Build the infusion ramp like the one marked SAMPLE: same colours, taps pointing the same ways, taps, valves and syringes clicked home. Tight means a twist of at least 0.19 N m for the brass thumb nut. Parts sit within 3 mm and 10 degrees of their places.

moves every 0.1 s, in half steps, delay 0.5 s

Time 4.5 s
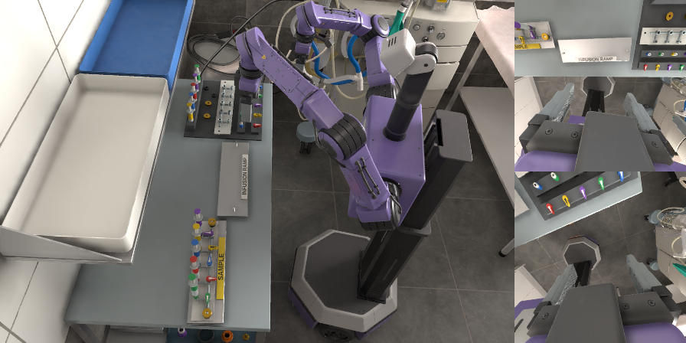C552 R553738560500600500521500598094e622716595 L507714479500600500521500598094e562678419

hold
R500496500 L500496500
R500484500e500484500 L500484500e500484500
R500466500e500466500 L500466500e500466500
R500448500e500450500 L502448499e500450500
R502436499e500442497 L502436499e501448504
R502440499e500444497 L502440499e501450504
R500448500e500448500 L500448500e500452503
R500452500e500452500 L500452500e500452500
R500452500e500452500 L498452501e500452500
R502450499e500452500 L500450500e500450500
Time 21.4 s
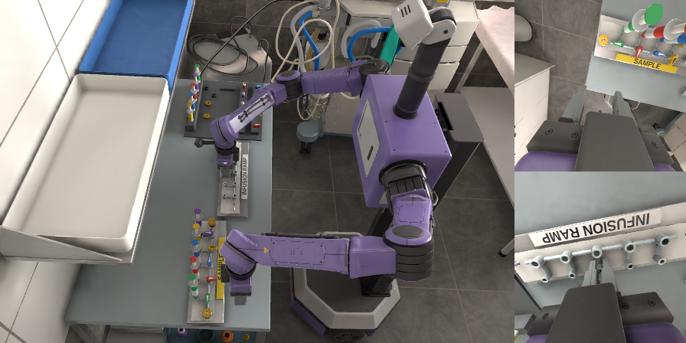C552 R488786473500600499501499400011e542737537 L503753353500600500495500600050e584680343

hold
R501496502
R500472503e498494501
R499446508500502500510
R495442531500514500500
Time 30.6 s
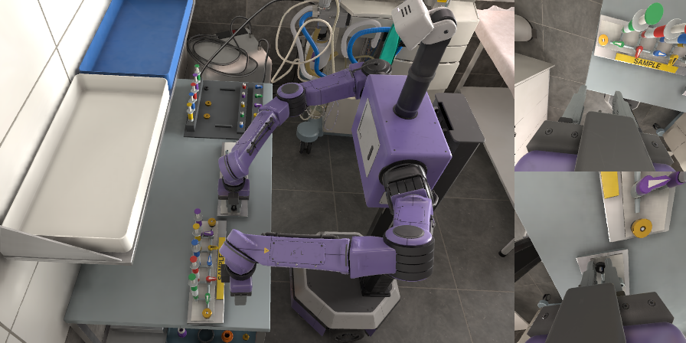C552 R496785436500600500400500499019e541728507 L503753353500600500495500600050e584680343

hold
hold
R501484502
R501458502
R496440520498506501505
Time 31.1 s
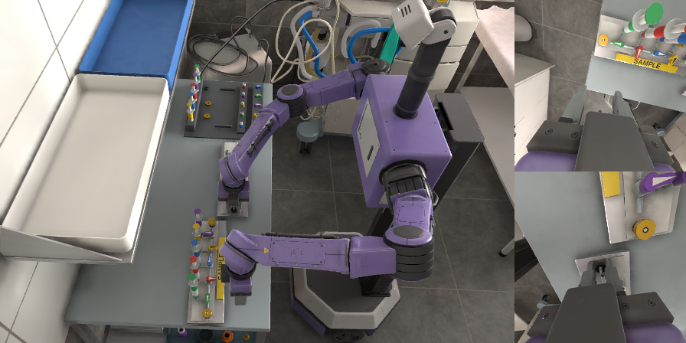C552 R496787436500600500400500499029e541729507 L503753353500600500495500600050e584680343

R491440550496514501500e486476563
R483458587494526500500e487490594
R477480613492534499500e491500614
R472496629492538499500e502506623
R472502631490540501500e510508624
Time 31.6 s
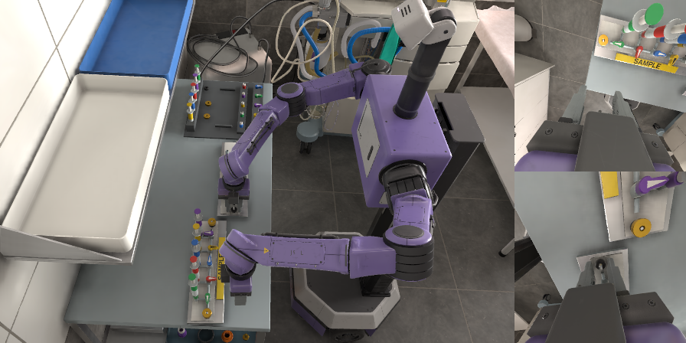C552 R496782436500600500400500500027e541727507 L503753352500600500495500600050e584680343

R472502631490540501500e520506620
R473504630491540502500e528504614
R472502631491540502500e533506604
R472502631493540504500e536508593
R470502633493538504500e541502589
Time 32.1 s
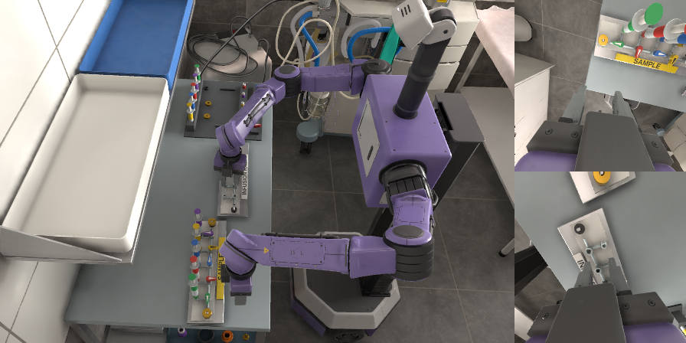C552 R491776457498600495402499521032e539725527 L503753353500600500495500600050e584680343

R470504633493538504500e544504581
R470504633493538504500e545498575
R472502631494540505500e545498567
R472502631495540507500e546496561
R472502631494540508500e546498555
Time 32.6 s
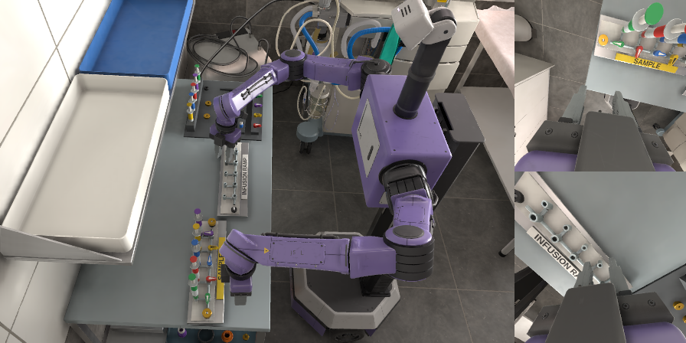C552 R485776487493599489414500551032e544726552 L503753353500600500495500600050e584680343

R470502633494540508500e545502548
R469502634494540508500e541502541
R470502633497540508500e535500533
R470502633497538508500e531494529
R470500633497538508500e525496523
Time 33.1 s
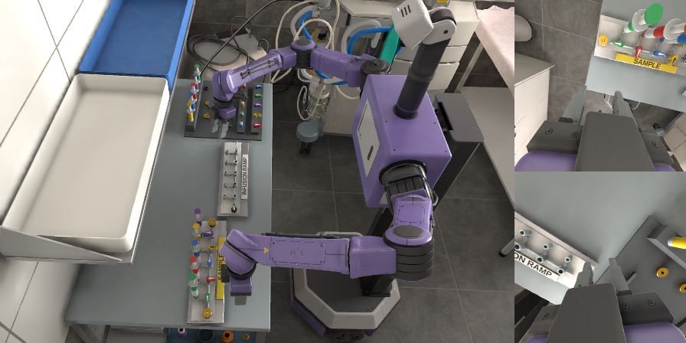C552 R478777516485598487433500574032e555726569 L503753353500600500495500600050e584680343

R469500634497540508500e523500517
R470502635498540510500
R470502635498540510500
R471502634499540511500
R471502634501540510500
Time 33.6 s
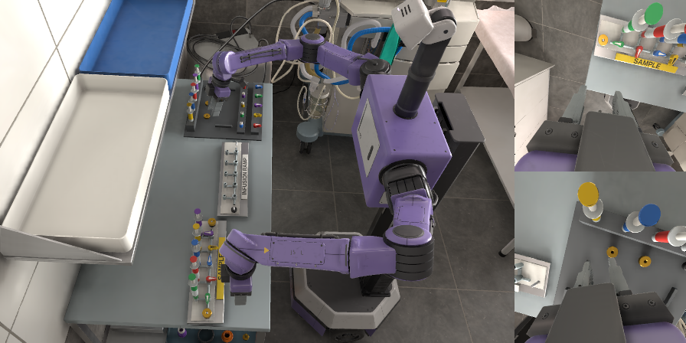C552 R471777546475596489459500591032e563726578 L503753353500600500495500600050e584680343

R475510615502534509500e489506491
R480526584501524507500
R490532546501514504500
R494524521
hold
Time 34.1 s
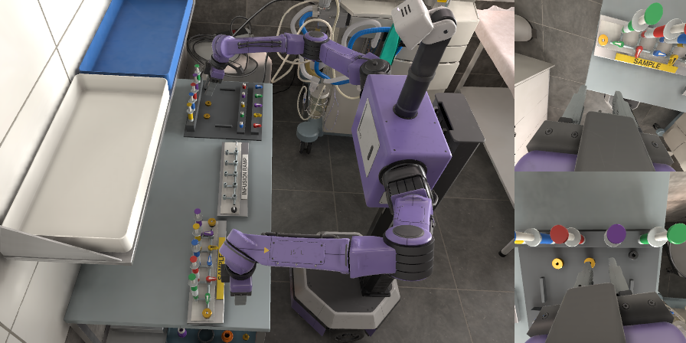C552 R464778576466594495489501599032e567725581 L503753353500600500495500600050e584680343

R500500500500500500500
hold
hold
hold
R500512500
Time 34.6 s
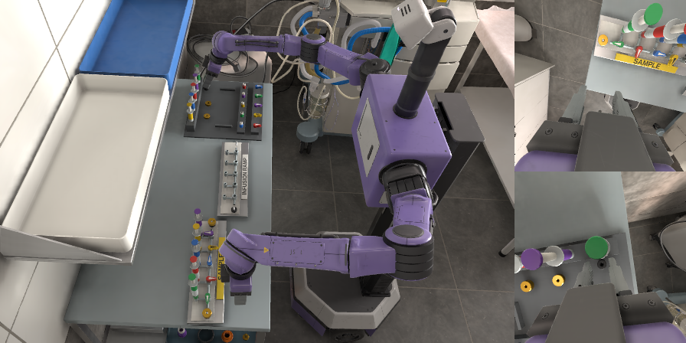C552 R461782591462593501503500600032e565727579 L503753353500600500495500600050e584680343

R500524500
R501534502
R500530500
R500520500
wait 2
R500500500500500500468
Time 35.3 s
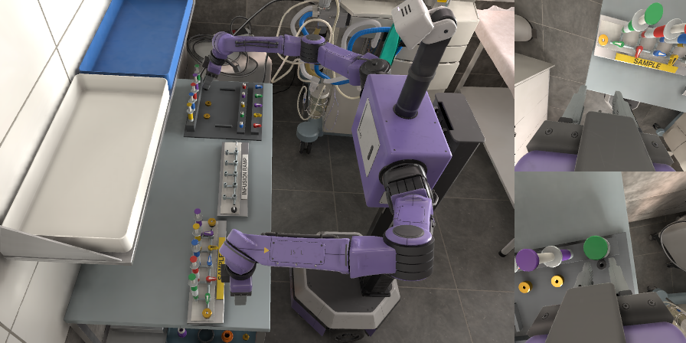C552 R461784591462593501503500600032e564727579 L503753353500600500495500600050e584680343

hold
hold
hold
R500496500
R502474496
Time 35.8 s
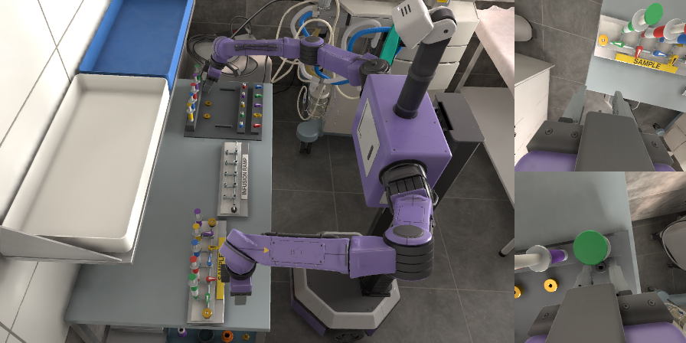C552 R461788591463593501503500600032e564729578 L503753353500600500495500600050e584680343

R505452488500498500500
R512444471500486500500
R520456453500472500500
R526472435500460500500e528502520
R529484424500456500500
R532490418499454498500
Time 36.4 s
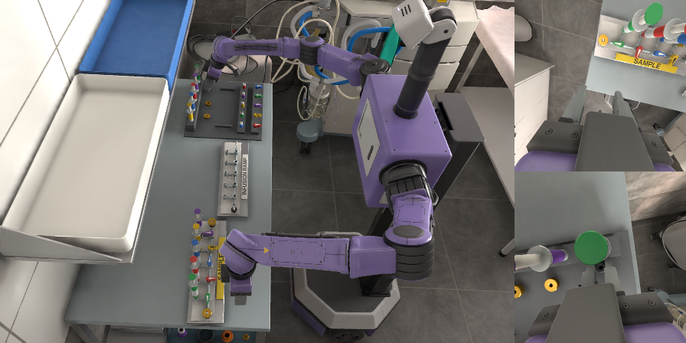C552 R461787591463593501503500600018e564728578 L503753353500600500495500600050e584680343

R534488414499454498500
R535488416499452498500
R534488414500452500500
R535488416500452500500
R534488414499454498500e504504502
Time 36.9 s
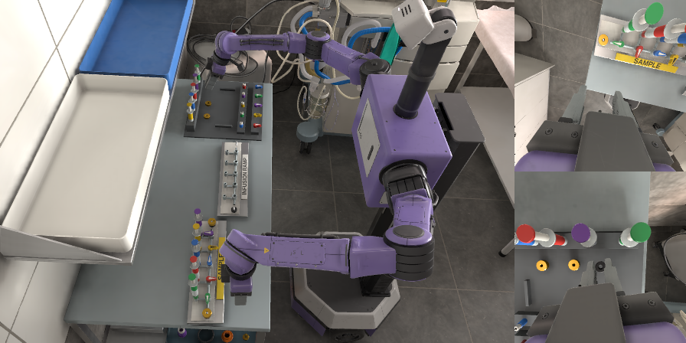C552 R465778580463593494482499598018e569726583 L503753353500600500495500600050e584680343

R535488416499454498500
R535490416499454498500
R537490417500452500500
R537490417500452500500
R537488417500452500500e492506494
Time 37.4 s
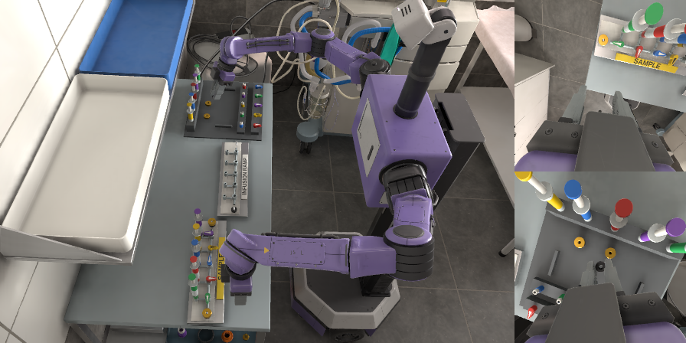C552 R473775562467593481449499586018e573725586 L503753353500600500495500600050e584680343

R535488416499454498500e485508489
R537488417499454498500e480510486
R535488419499454498500
R537488417500454500500
R536488420500454500500
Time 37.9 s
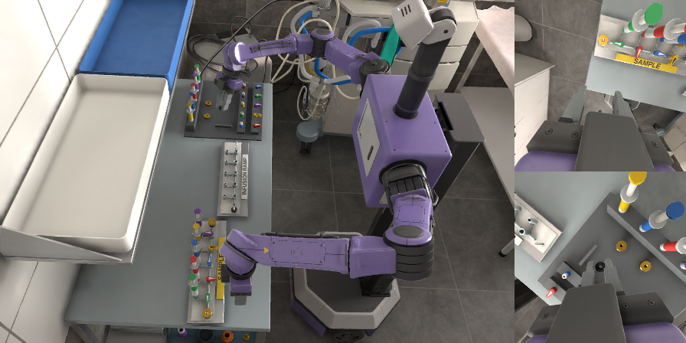C552 R481773543476593471421499562018e573725586 L503753353500600500495500600050e584680343

R535490422500454500500
R533494428500456500500
R526510445500466500500e480516480
R517524464500480500500
R508526485
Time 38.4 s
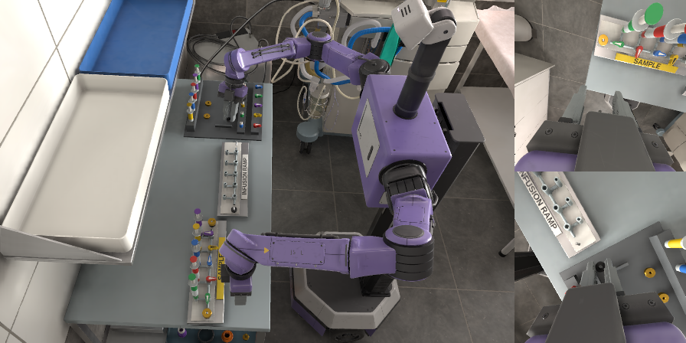C552 R489770524489593464405500530018e569727583 L503753353500600500495500600050e584680343

R503514495
hold
hold
hold
R499518498
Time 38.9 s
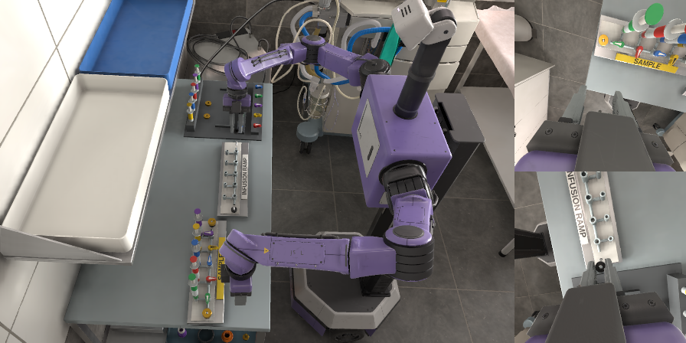C552 R496771510499593463400500501018e564728579 L503753352500600500495500600050e584680343

R497534500
R499542498
R497534500
R500528500
R500526500
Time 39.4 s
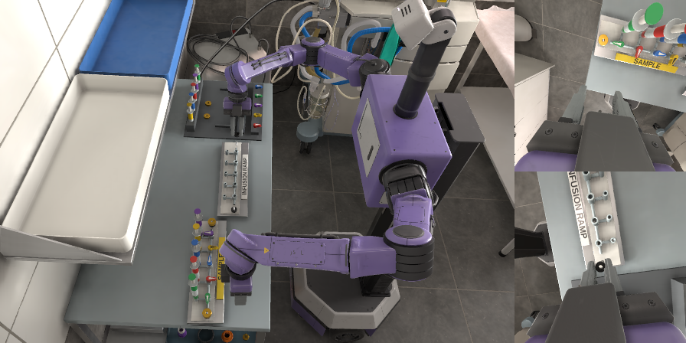C552 R496773509500593463400500500018e564729578 L503753353500600500495500600050e584680343

R500528500
R500532500
R501524502
hold
hold
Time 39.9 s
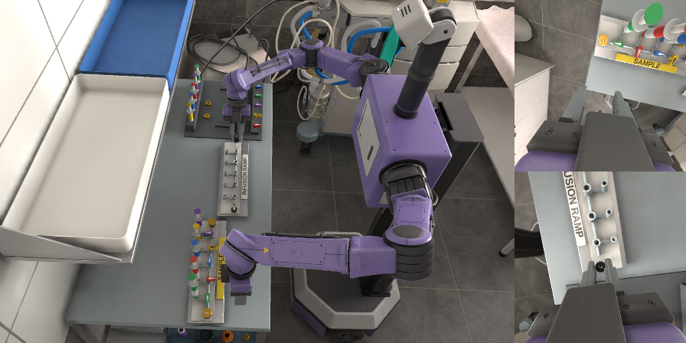C552 R496781509500593463400500500018e564732578 L503753353500600500495500600050e584680343

R500500500
hold
R500500500499498498510
R500500500499498498508
hold
hold
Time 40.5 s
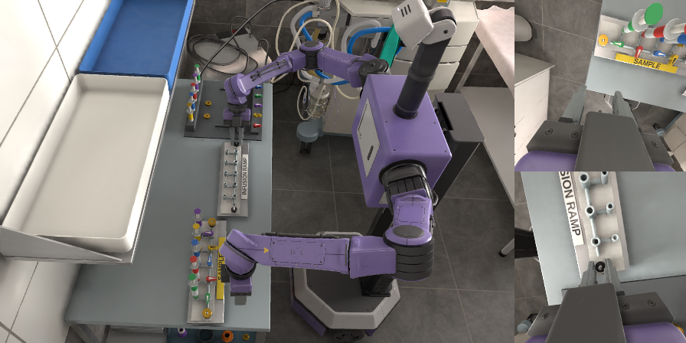C552 R496785509500593463400500500018e565733578 L503753353500600500495500600050e584680343

R500494500
R500472500e501498502
R498448501501500502511
R494440511504494502500
R484448522506484500500
R474470537510472499500
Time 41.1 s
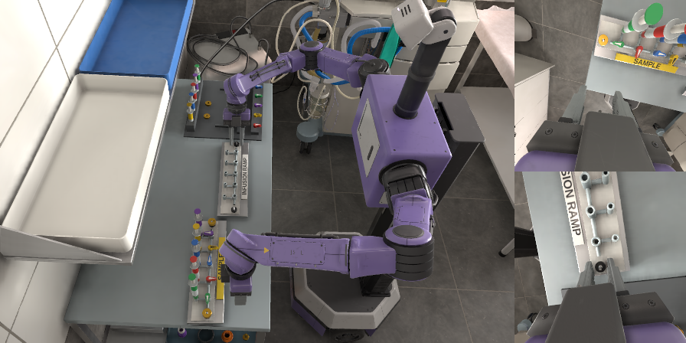C552 R496786509501593462400500499026e565733577 L503753353500600500495500600050e584680343

R464490547513464502500
R460504554515460502500
R458508555517458504500e471500470
R458506555515458505500e468502467
R458506555517458507500
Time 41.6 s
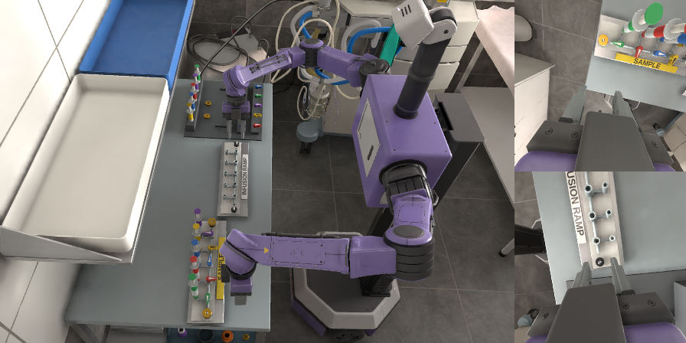C552 R495776511501593464400500496037e563730577 L503753353500600500495500600050e584680343

R457506557515458508500
R457506557515458508500
R455506555514458509500
R455506555515458511500
R454506554513458512500
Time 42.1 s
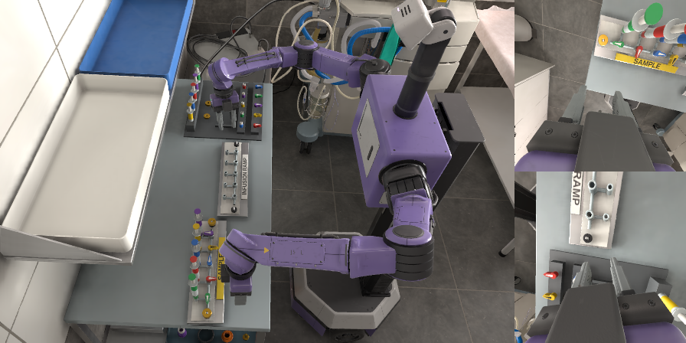C552 R486776522509597476406500466037e557729571 L503753353500600500495500600050e584680343

R455506555513458512500e483504475
R455508555512460514500e486506478
R457512551511462512500e489506478
R465524539506470510500
R477532525504480507500
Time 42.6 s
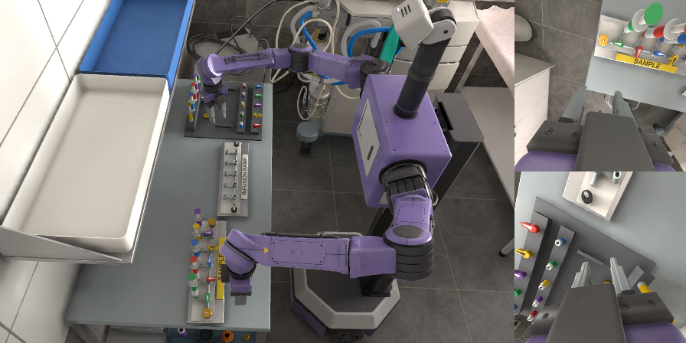C552 R476777535509599489422500437037e552728565 L503753353500600500495500600050e584680343

R489528512
hold
hold
R500500500501500502500
hold
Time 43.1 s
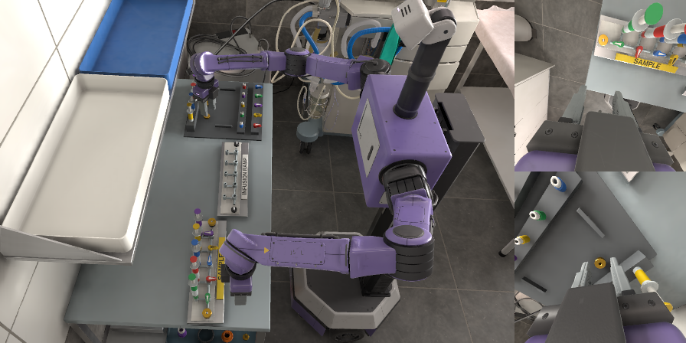C552 R466779546502600499444500417037e548728559 L503753353500600500495500600050e584680343

hold
R498512501
R498522501
R500530500
R500526500
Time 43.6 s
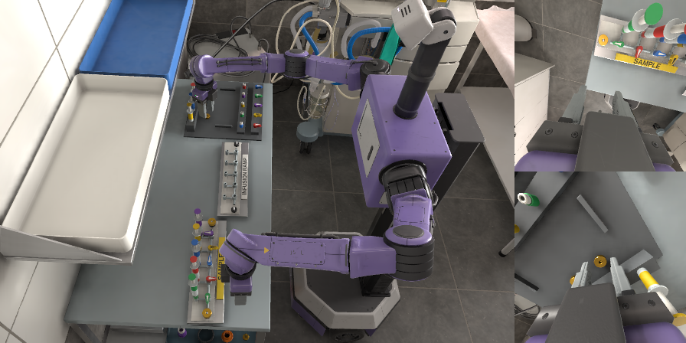C552 R465783548500600500448500415037e548729559 L503753353500600500495500600050e584680343

R500518500
hold
R500502500
R500500500500502500463
hold
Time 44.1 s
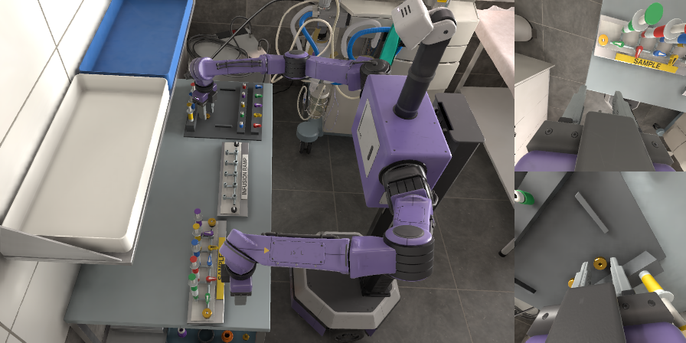C552 R465786548500600500448500415037e548730558 L503753353500600500495500600050e584680343

hold
hold
R500494500
R502472499
R503446492e501486507
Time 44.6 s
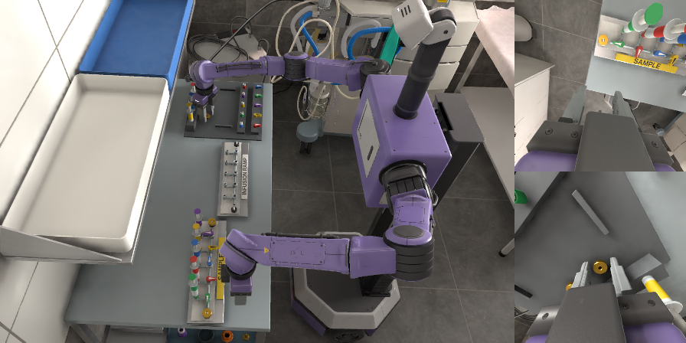C552 R465788548500600500448500415032e548731558 L503753353500600500495500600050e584680343

R511430464e504484510
R519428430500498500500e504486507
R528448401500498500500e501490504
R530470386e499496496
R534488377e492500485
R534494375499498498500e487502476
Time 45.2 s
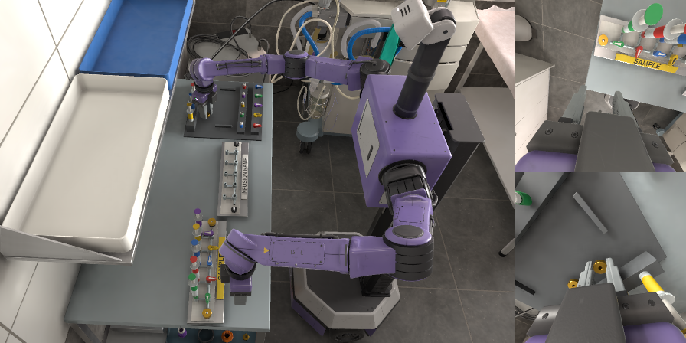C552 R465784547500600500447500415024e548730559 L503753353500600500495500600050e584680343

R535494373e484500469
R535494376e481500463
R534490375e477494456
R534490375e478496450
R534492375500498500500e478494445
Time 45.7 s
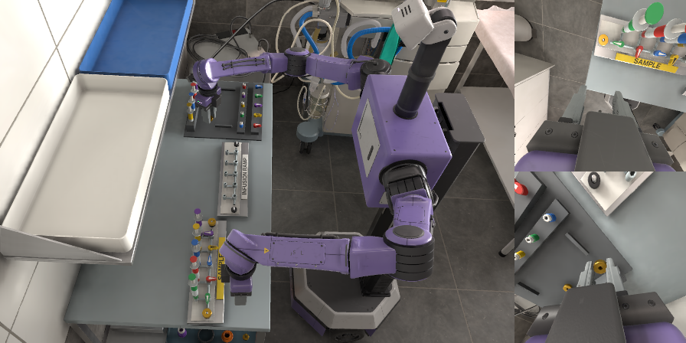C552 R470774527499600500447500415024e548728559 L503753353500600500495500600050e584680343

R535494376e478496439
R534492377e480492435
R534492377e481490429
R534492377e484488424
R534492377e488490420
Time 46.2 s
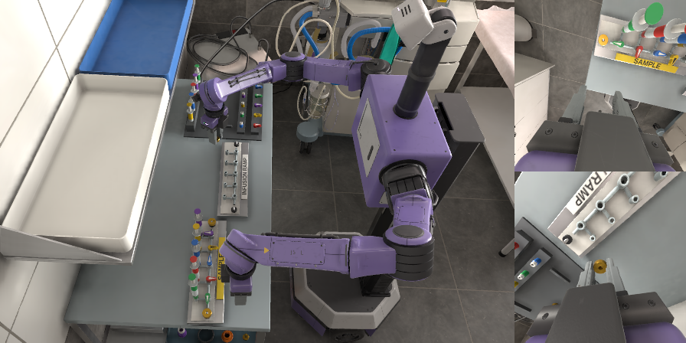C552 R478772499500600500448500414024e544727550 L503753353500600500495500600050e584680343

R534490377e492492412
R535492376500498500500
R534492377
R532496382498498501500
R523510411e511504424
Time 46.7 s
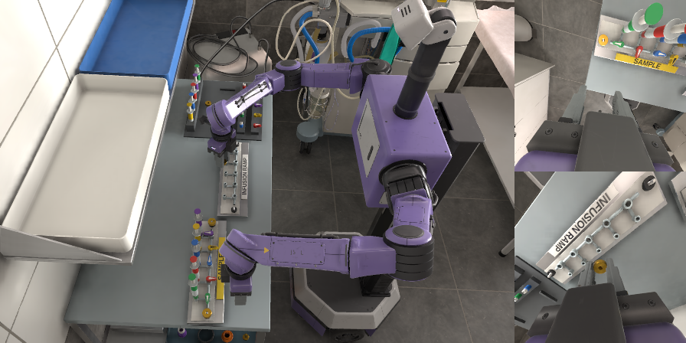C552 R486771471500600500449500414024e539726535 L503753353500600500495500600050e584680343

R515528444e510516454
R507528478
hold
hold
hold
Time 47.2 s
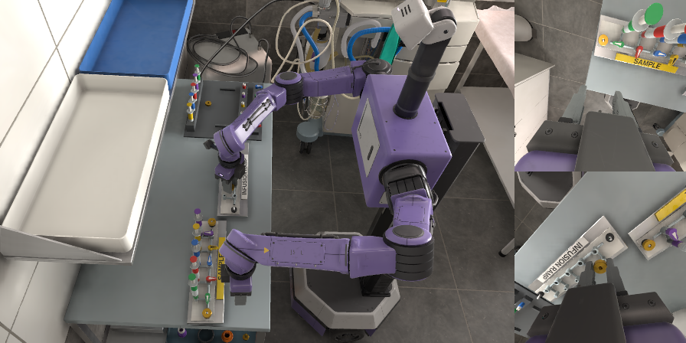C552 R493769444500600501450501414024e539722514 L503753352500600500495500600050e584680343

hold
R500518500
R500536500
R501542502
R500534500
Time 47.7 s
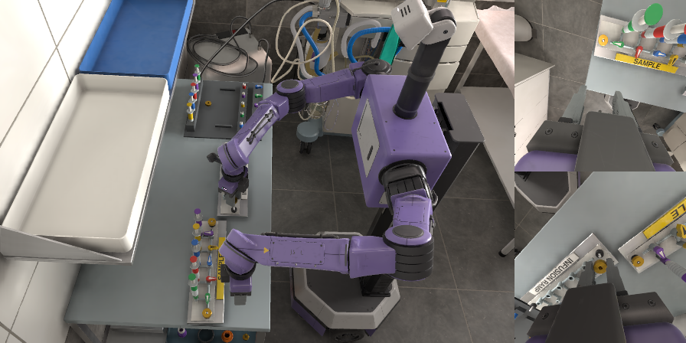C552 R495773437499600500450500413024e540724508 L503753353500600500495500600050e584680343

R500526500
R500524500
R501516502
R500510500
hold
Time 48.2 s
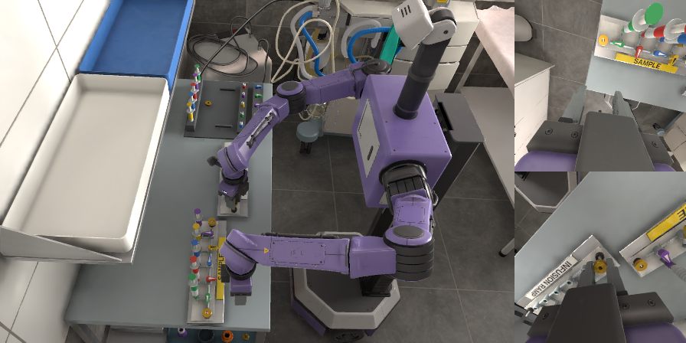C552 R496778436500600500450500413024e541726507 L503753353500600500495500600050e584680343

hold
R500502500500500500510
R500502500500500500509
hold
hold
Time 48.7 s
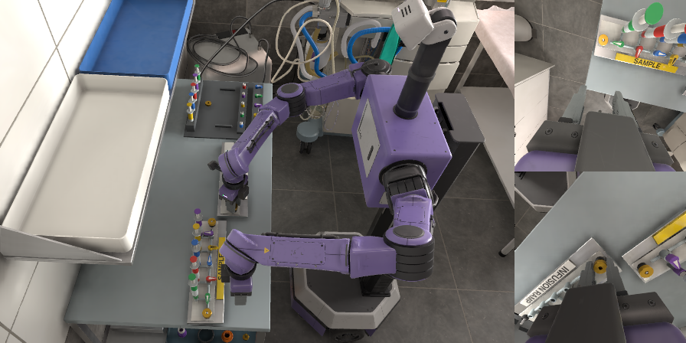C552 R496782436499600500450500413024e541728507 L503753353500600500495500600050e584680343

R500482503e499500498
R498454507
R492440531499498498505
R484450570500492500500
R476474606502488499500e490502591
R472492626502486499500e496510605
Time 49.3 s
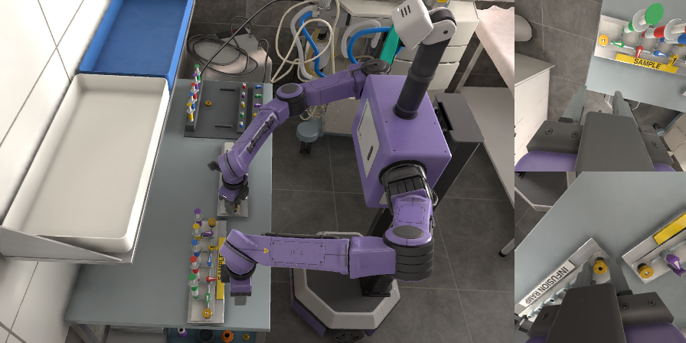C552 R496783436500600500450500413033e541728507 L503753352500600500495500600050e584680343

R470504630499486498500e502518602
R469506631500486500500e508514600
R472508629500486500500e512514593
R472506629502486499500e519514585
R472506629502486499500e522510579
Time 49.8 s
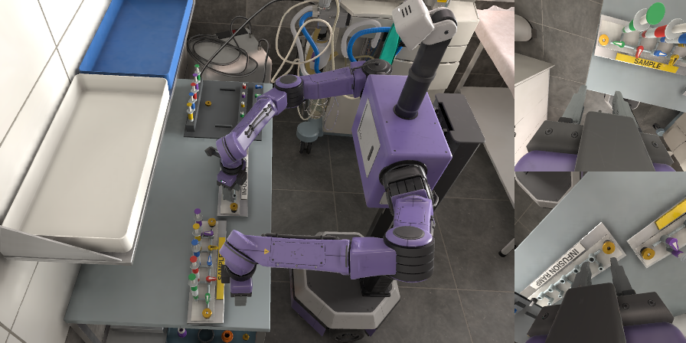C552 R493773446499600500453500412038e539725517 L503754352500600500495500600050e584680343

R470506630502486499500e524510572
R470506630500486500500e525510568
R470506627500486500500e526506563
R470506627500486500500e523504554
R470506627503486500500e522502547
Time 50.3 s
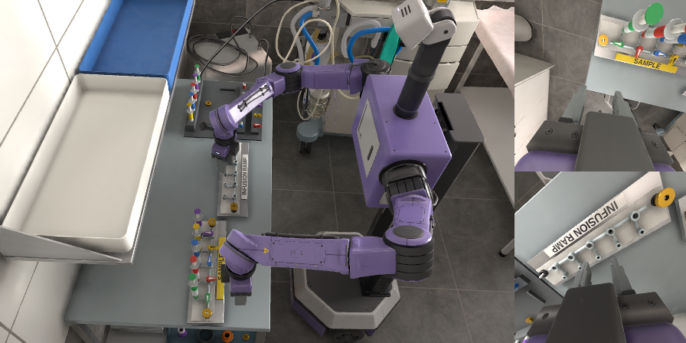C552 R486774475500600499463499407038e541729539 L503753352500600500495500600050e584680343

R472506629500486500500e525506544
R472506629500486500500e522504537
R472506629500488500500e521500533
R470504627501486502500e515500524
R470506627501486502500e510496518
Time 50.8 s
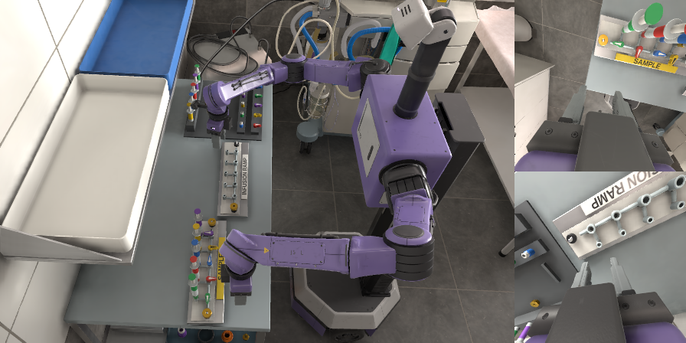C552 R480776504500600499474499404038e546730554 L503753353500600500495500600050e584680343

R470506627501486502500e502496509
R470506627500486500500e497488500
R470504627500486500500e489484488
R474512610501488502500e483484483
R481528578e486494481
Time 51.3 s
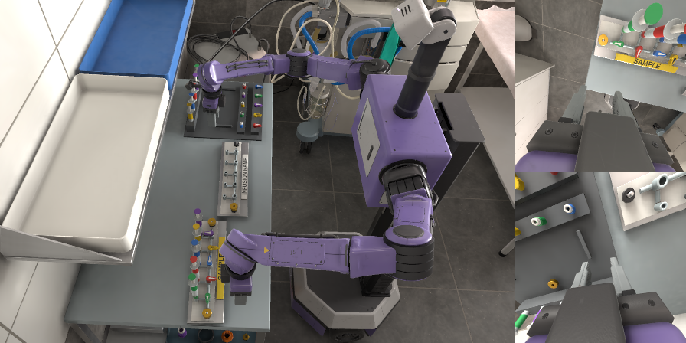C552 R473777533500600499484499401038e551731562 L503753353500600500495500600050e584680343

R490534543503496500500
R495524518
hold
hold
hold
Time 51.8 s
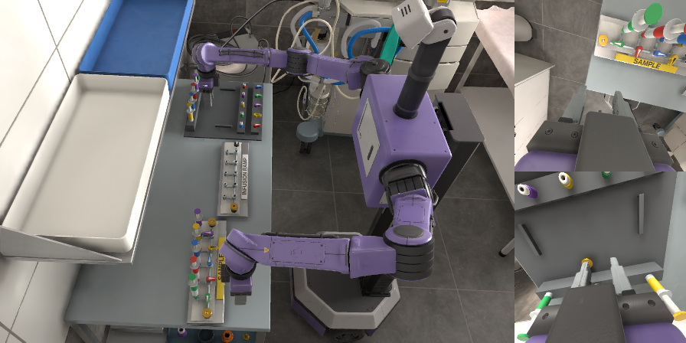C552 R466778561500600499495499400038e550728562 L503753353500600500495500600050e584680343

hold
R502510499
R500522497
R502528499
R500526500
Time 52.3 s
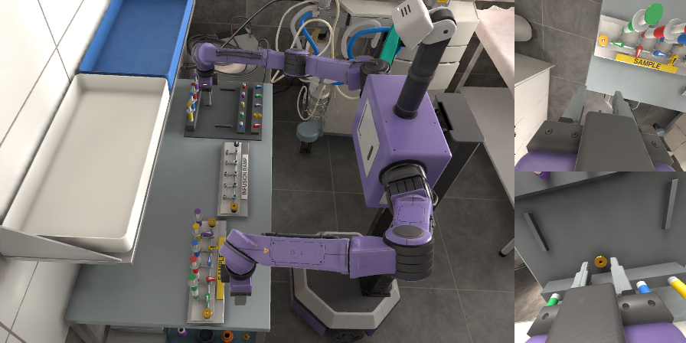C552 R465783567501600500497500400038e548728559 L503753353500600500495500600050e584680343

R500518500
R500508500
hold
R500498500501500502462
hold
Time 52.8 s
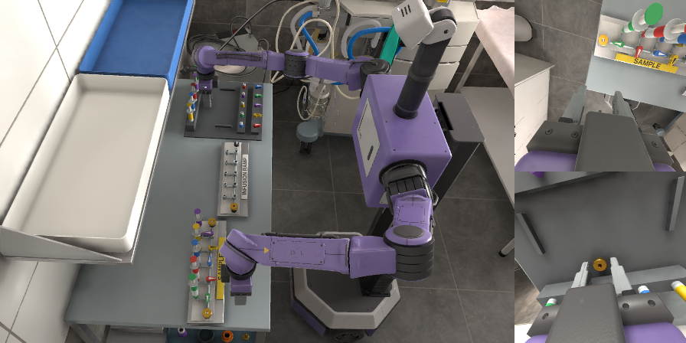C552 R465787566500600500497500400038e548729559 L503753353500600500495500600050e584680343

hold
hold
R500496500 L500500503500496500488
R502478496 L500504521500486500500
R508458488498496501500 L497510542500474500500
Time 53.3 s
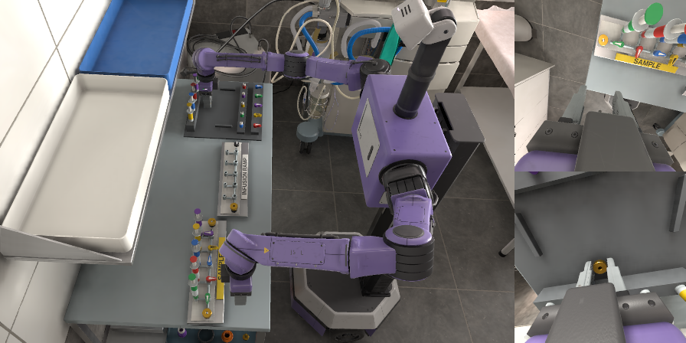C552 R465788566500600500497500400024e548730559 L503753353500600500495500600050e584680343

R518452466498484501500 L496514562500464500500
R533460444499470498500e527512537 L494514569500458500500e474476531
R542472423500462497500 L495514573500456500500
R547476414499458498500 L495516571500456500500
R548478410499456498500 L495516571501456502500
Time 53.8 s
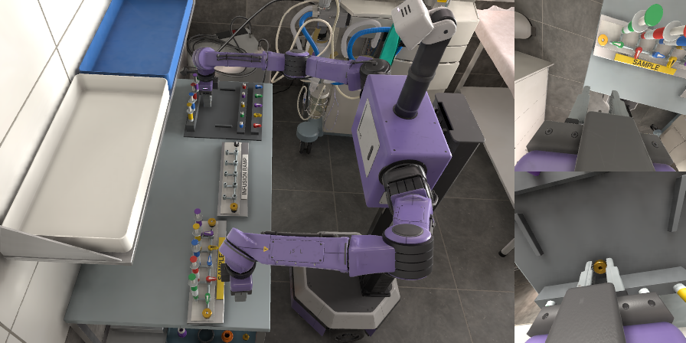C552 R465786566500600501497501400024e549730559 L503754354500600500491500600038e584679343

R551480410499456498500e517506520 L495514571501456502500
R550480411499456498500e512508511 L495514573501458502500
R548480410499458498500e507508505 L494516572502458499500
R548480410499456498500e501502502 L494516572502458499500
R548480410500456497500e497500497 L494516572501456502500
